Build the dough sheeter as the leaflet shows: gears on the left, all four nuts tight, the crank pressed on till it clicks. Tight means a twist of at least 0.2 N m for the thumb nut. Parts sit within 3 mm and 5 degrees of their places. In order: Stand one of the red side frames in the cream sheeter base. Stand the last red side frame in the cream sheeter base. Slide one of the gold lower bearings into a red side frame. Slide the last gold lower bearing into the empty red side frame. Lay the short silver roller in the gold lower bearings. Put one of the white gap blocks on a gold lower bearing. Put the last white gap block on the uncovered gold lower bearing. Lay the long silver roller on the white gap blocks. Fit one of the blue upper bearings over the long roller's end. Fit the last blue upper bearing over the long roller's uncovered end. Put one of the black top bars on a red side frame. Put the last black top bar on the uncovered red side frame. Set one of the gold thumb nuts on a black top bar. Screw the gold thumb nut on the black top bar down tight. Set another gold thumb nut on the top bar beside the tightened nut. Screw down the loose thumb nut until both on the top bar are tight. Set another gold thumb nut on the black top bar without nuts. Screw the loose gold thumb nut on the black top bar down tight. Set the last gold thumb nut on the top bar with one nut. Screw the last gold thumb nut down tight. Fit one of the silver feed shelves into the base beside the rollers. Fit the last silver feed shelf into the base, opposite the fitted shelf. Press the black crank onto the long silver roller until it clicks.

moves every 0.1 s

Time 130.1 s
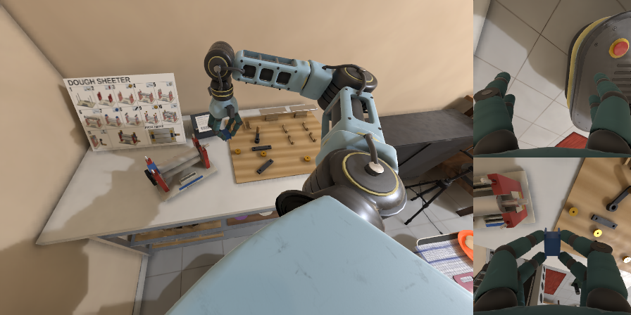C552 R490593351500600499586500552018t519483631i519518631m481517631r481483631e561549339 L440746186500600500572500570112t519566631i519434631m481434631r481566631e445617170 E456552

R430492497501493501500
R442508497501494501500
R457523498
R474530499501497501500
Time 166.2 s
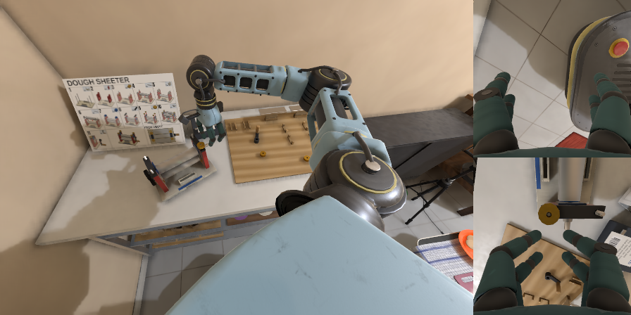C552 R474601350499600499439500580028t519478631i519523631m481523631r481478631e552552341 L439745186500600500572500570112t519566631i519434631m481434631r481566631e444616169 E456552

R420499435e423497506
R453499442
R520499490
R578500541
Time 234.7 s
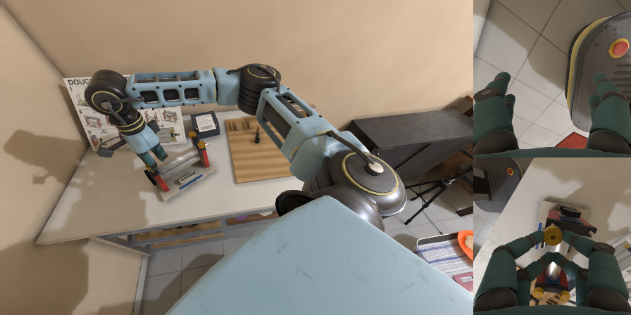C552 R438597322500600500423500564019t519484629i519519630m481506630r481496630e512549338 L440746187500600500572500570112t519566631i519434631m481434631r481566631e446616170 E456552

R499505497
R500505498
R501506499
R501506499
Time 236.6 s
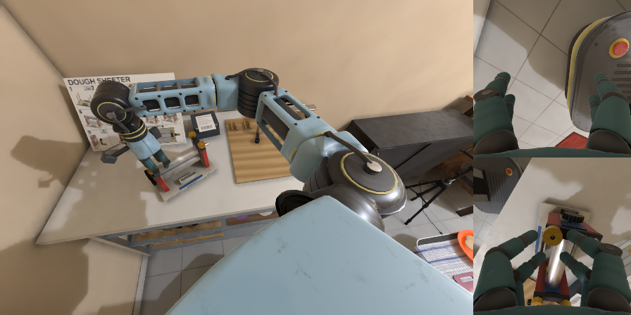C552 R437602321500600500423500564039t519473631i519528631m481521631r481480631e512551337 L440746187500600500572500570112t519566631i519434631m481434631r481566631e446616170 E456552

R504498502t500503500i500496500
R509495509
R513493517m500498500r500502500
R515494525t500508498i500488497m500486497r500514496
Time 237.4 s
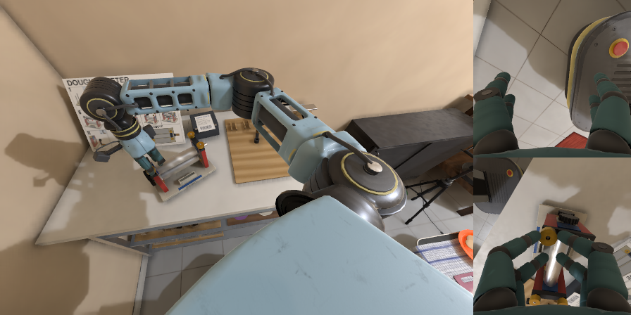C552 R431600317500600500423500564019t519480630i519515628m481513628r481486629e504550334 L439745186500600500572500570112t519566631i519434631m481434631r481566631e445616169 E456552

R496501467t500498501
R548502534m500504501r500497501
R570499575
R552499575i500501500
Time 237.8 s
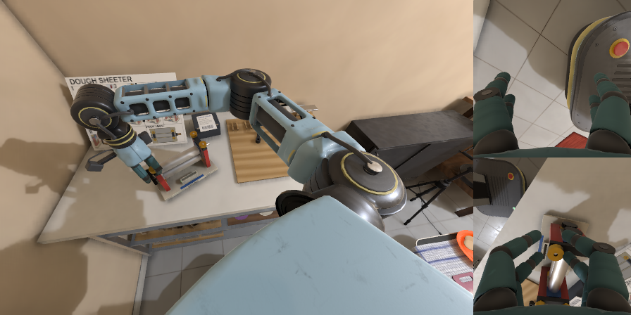C552 R437600318500600501423499564027t519478631i519521631m481524632r481478631e512550338 L441746187500600500572500570112t519566631i519434631m481434631r481566631e447616170 E456552

R506500530e506497503
R450500463
R431500423
R452500422
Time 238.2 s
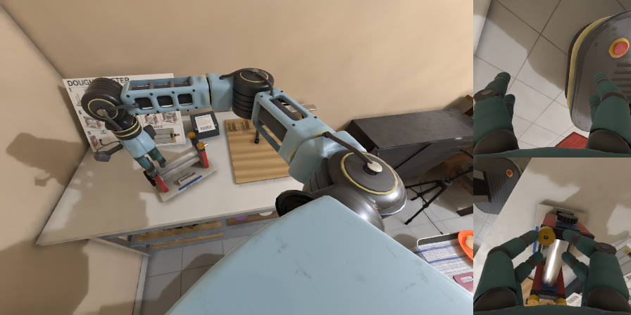C552 R431600317500600500423501564031t518475632i519523631m481522631r481477631e504550334 L440746186500600500572500570112t519566631i519434631m481434631r481566631e445617170 E456552

R499500466
R551500535
R571499576
R551500575
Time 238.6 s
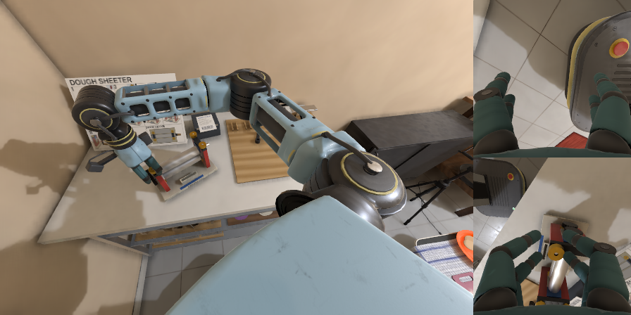C552 R437600318500600501423499564029t519477631i519522631m481524632r481477631e511551338 L441746187500600500572500570112t519566631i519434631m481434631r481566631e447617171 E456552

R505500530
R451500463
R432500423
R453500422
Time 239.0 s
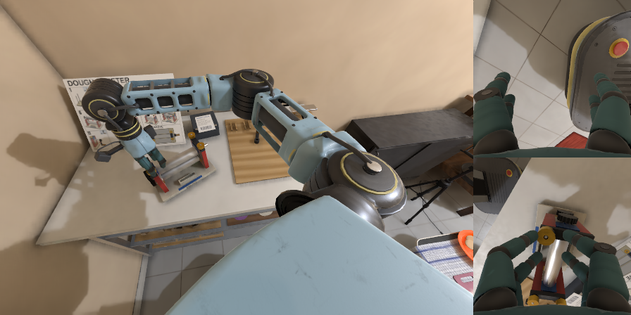C552 R431601317500600500423500564031t518475632i519523631m481522631r481477631e504551334 L440746186500600500572500570112t519566631i519434631m481434631r481566631e445617170 E456552

R499500466
R551499535
R571499576
R551500575
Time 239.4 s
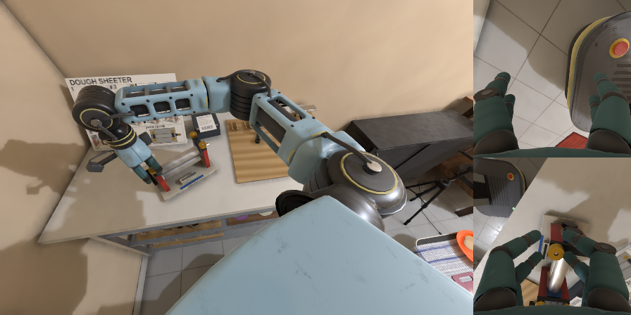C552 R437601318500600501423499564029t519477631i519522631m481524632r481477631e511551338 L441746187500600500572500570112t519566631i519434631m481434631r481566631e447617171 E456552

R505500529
R450500462
R432500423
R453500423e444495468
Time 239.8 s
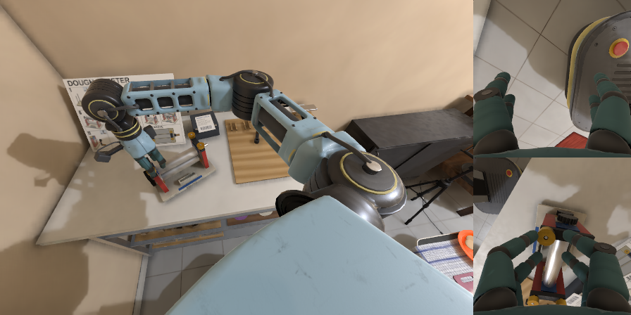C552 R430601317500600500423500564031t518475632i519523631m481522631r481477631e504551334 L440746186500600500572500570112t519566631i519434631m481434631r481566631e445617170 E456552

R499500467
R551499535
R571499575
R551500575
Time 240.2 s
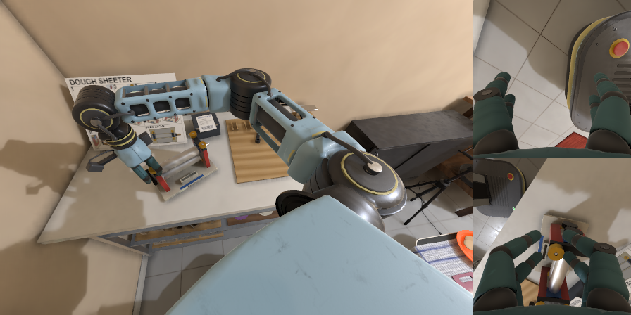C552 R437601318500600501423499564029t519477631i519522631m481524632r481477631e511550338 L441746187500600500572500570112t519566631i519434631m481434631r481566631e447617171 E456552

R505500530
R451500463
R432500423
R453500422
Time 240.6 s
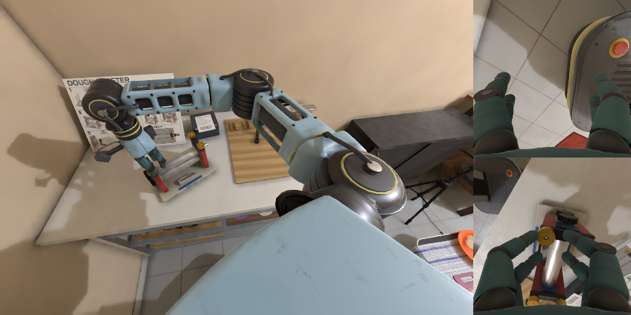C552 R434601321500600499423501564032t518474632i519523631m481522631r481477631e504550334 L439746186500600499572500570112t519566631i519434631m481434631r481566631e445617170 E456552

R499500466
R551499535
R570499571t500499500i500502500m500502500r500500499
R550500562r500499500
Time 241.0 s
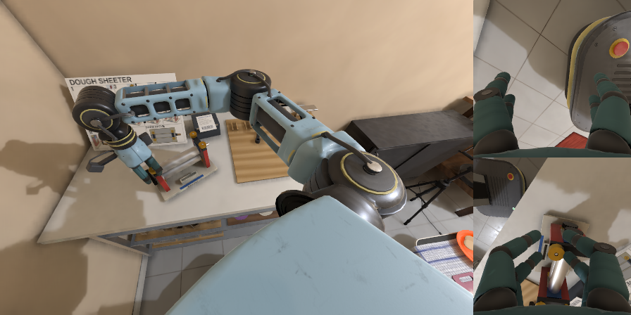C552 R437601318500600501423499564029t518477631i519523631m481525632r481477631e511551338 L441746187500600500572500570112t519566631i519434631m481434631r481566631e447617171 E456552

R516501527
R489501496
R482501483
R487501485
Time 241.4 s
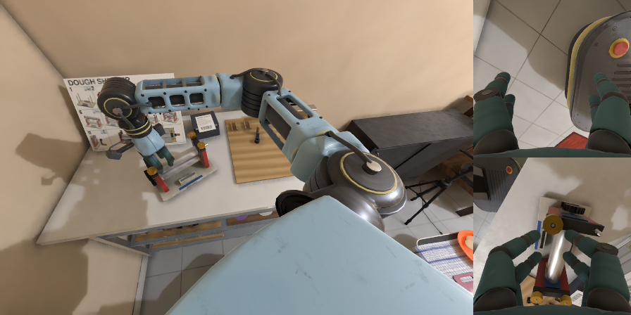C552 R439601323500600500423500564032t518476631i519525631m481524631r481476631e513551338 L440746186500600500572500570112t519566631i519434631m481434631r481566631e446617170 E456552

hold
R500500498
hold
hold
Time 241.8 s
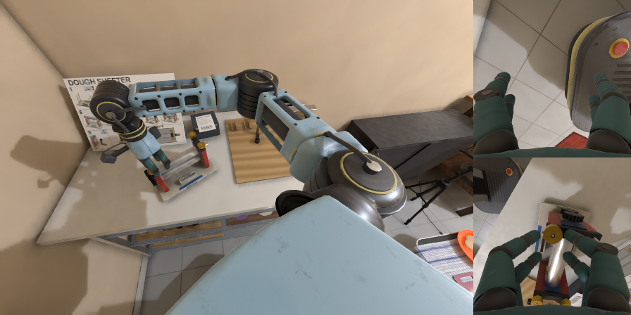C552 R437601321500600500423500564032t518476631i519525631m481524631r481476631e511551337 L440746186500600500572500570112t519566631i519434631m481434631r481566631e446617170 E456552

hold
hold
R510498516t500502499i500496499m500496499r500504499
R512497523t500506498i500490497m500490497r500509497
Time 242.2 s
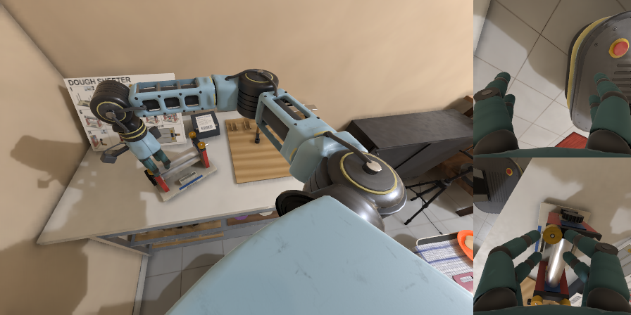C552 R437601322500600500423500564031t518477631i519524631m481524631r481477631e512551338 L440746187500600500572500570112t519566631i519434631m481434631r481566631e446617170 E456552

R481497489t500503499i500496499m500496499r500504499
R446498443t500499501i500501501m500501501r500499501
R447499426
R476500445m500503501r500497501
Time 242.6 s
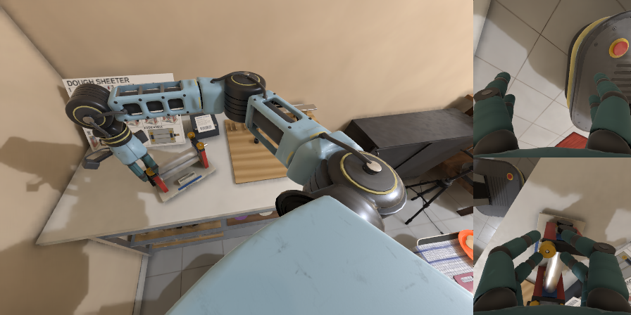C552 R427601313501600500423501564027t518477631i519521631m481520631r481475632e500551331 L439746186500600500572500570112t519566631i519434631m481434631r481566631e445617170 E456552

R529500508i500501500
R569500565
R563499580
R529500555
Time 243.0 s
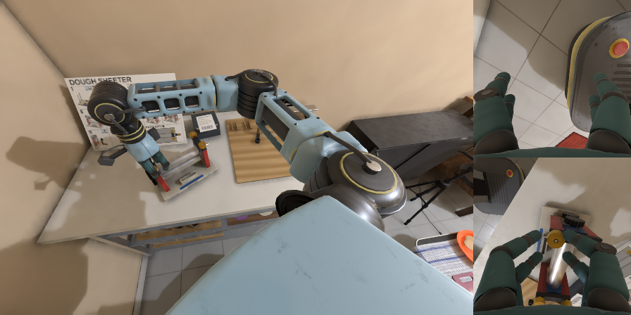C552 R437601319499600501423499564028t518478631i519523631m481524632r481478631e515552339 L441746187500600500572500570112t519566631i519434631m481434631r481566631e447617171 E456552

R471500489e467495485
R432500433
R441500419
R476500442t501505499
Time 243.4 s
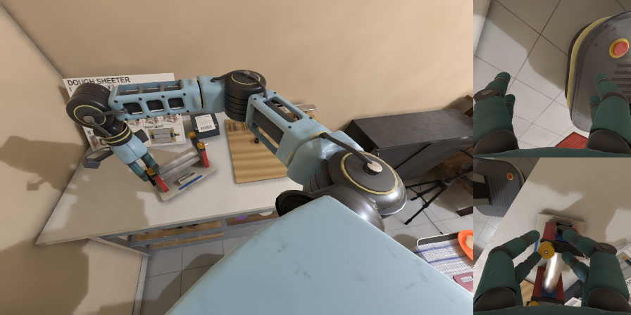C552 R428601313501600500423501564029t518476632i519522631m481522631r481473632e501550332 L440746187500600500572500570112t519566631i519434631m481434631r481566631e446617170 E456552

R531500508r500505499
R570499565
R562499580
R528500555
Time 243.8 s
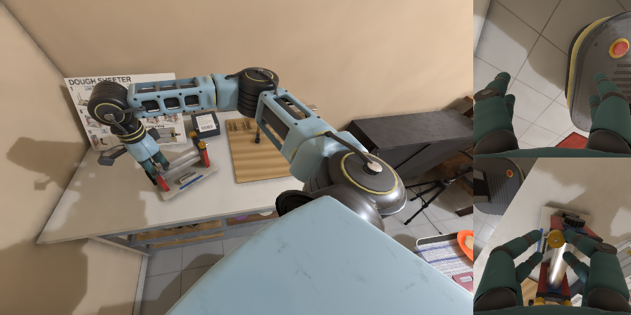C552 R440601322499600500423499564030t519478631i519524631m481523631r481478631e515551339 L440746187500600500572500570112t519566631i519434631m481434631r481566631e446616170 E456552

R471500489
R433500435t500498500i500501500m500501500r500498500
R442500428
R476500456
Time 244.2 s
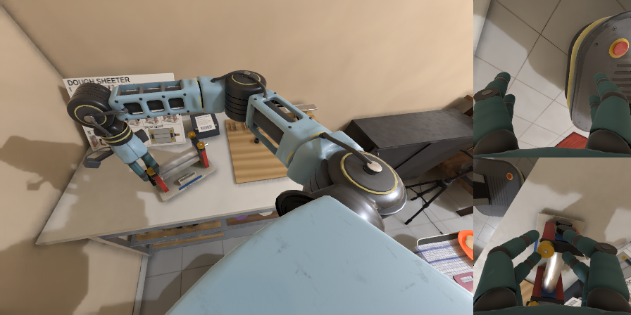C552 R428601314501600500423501564031t519476631i519523631m481523631r481472632e501551332 L440746187500600500572500570112t519566631i519434631m481434631r481566631e446617170 E456552

R517501504
R541501538500497501500
R537501542499480501500
R520500529500465500500
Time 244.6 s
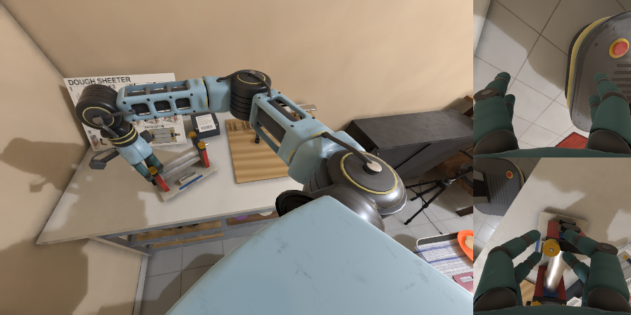C552 R434601318499600500420499560031t519476631i519524631m481523631r481475631e508551336 L440746186500600500572500570112t519566631i519434631m481434631r481566631e446616170 E456552

R505500512500466499500
hold
R499500501500490500500
hold
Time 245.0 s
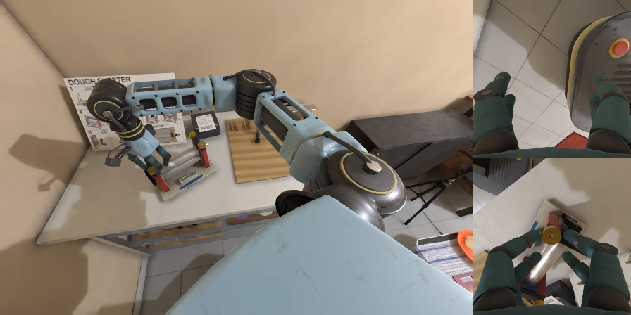C552 R436601322500600500406500534031t519476631i519524631m481523631r481475631e511551337 L440746187500600500572500570112t519566631i519434631m481434631r481566631e446617170 E456552

R502499500500499500500
hold
R501499499
Rt500505500i500495500m500494500r500505500
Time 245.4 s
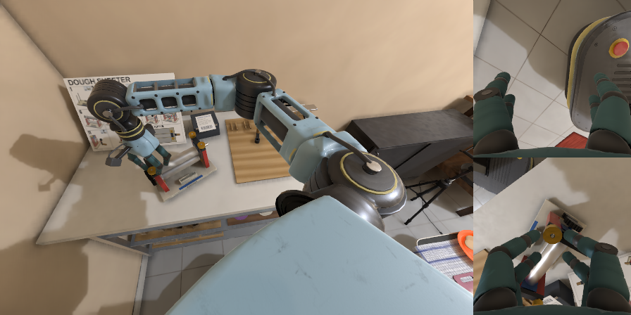C552 R436601322500600500406500533031t519476631i519524631m481523631r481475631e510551337 L440746187500600500572500570112t519566631i519434631m481434631r481566631e446617170 E456552

R501501500
R501502500t500505500i500495500m500494500r500505500
Rt500501500i500499500m500494500r500505500
Rm500494500r500505500
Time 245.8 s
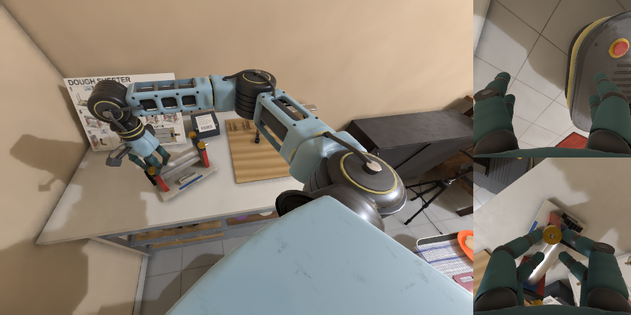C552 R435602322500600500406500534024t519480631i519521631m481517631r481481631e510551337 L440746187500600500572500570112t519566631i519434631m481434631r481566631e446617170 E456552

Rm500494500r500505500
Rm500494500r500505500
Rm500494500r500505500
R501500499m500494500r500505500
